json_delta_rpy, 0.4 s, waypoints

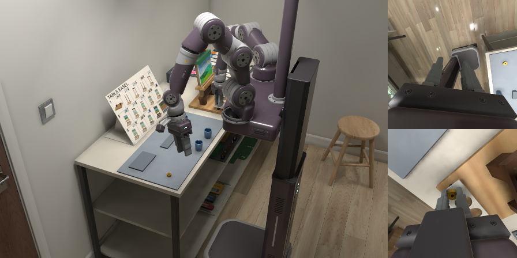R 381 -456 860, 1 0 -100, 87 -49 1, 20. L 192 412 1159, -25 9 -96, 84 -47 -27, 40. Base. Camera -362 1557 2112, 34 -76 -56, -91 -41 0

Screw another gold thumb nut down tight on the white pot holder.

{"right": {"position": {"x": -1.9, "y": 2.1, "z": -2.9}, "rotation": {"roll": -0.1, "pitch": 0.0, "yaw": 0.0}, "grip": 0.00}, "left": {"position": {"x": 0.2, "y": -0.9, "z": 0.3}, "rotation": {"roll": 0.1, "pitch": 0.0, "yaw": 0.0}}}
